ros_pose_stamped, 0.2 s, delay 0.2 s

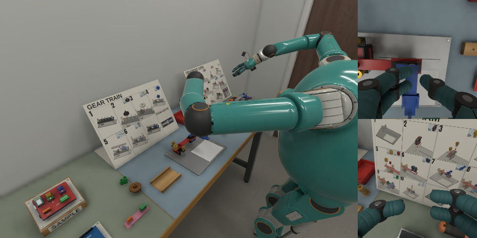R 528 -267 236, 72 27 -63, 36 -93 1, 30, tips 0 -24 129, 12 23 131, -12 23 131. L 467 221 110, 1 -5 -100, 0 -100 5, 10, tips 0 12 146, 12 -15 148, -12 -15 149. Base. Camera 38 826 589, 57 -65 -51, -76 -65 -2
right_pose: {position: {x: 0.5277, y: -0.2667, z: 0.2358}, orientation: {x: -0.888, y: -0.169, z: -0.422, w: 0.073}}
right_gripper: {position: 0.0299}
right_thumb: {thumb_x: 0.0000, thumb_y: -0.0238, thumb_z: 0.1292}
right_index: {index_x: 0.0115, index_y: 0.0233, index_z: 0.1308}
right_middle: {middle_x: -0.0115, middle_y: 0.0230, middle_z: 0.1306}
left_pose: {position: {x: 0.4666, y: 0.2213, z: 0.1103}, orientation: {x: 1.000, y: -0.001, z: 0.004, w: 0.025}}
left_gripper: {position: 0.0097}
left_thumb: {thumb_x: 0.0000, thumb_y: 0.0119, thumb_z: 0.1457}
left_index: {index_x: 0.0115, index_y: -0.0149, index_z: 0.1484}
left_middle: {middle_x: -0.0115, middle_y: -0.0148, middle_z: 0.1486}
base: {forward: 0.0000, left: 0.0000, turn_left: 0.000}

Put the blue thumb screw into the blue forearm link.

right_pose: {position: {x: 0.5273, y: -0.2669, z: 0.2356}, orientation: {x: -0.888, y: -0.169, z: -0.422, w: 0.073}}
right_thumb: {thumb_x: 0.0000, thumb_y: -0.0246, thumb_z: 0.1296}
right_index: {index_x: 0.0115, index_y: 0.0234, index_z: 0.1308}
right_middle: {middle_x: -0.0115, middle_y: 0.0235, middle_z: 0.1304}
left_pose: {position: {x: 0.4658, y: 0.2213, z: 0.1147}, orientation: {x: 1.000, y: -0.001, z: 0.003, w: 0.025}}
left_gripper: {position: 0.0062}
left_thumb: {thumb_x: 0.0000, thumb_y: 0.0122, thumb_z: 0.1458}
left_index: {index_x: 0.0115, index_y: -0.0113, index_z: 0.1469}
left_middle: {middle_x: -0.0115, middle_y: -0.0117, middle_z: 0.1471}
base: {forward: -0.0001, left: 0.0000, turn_left: 0.000}
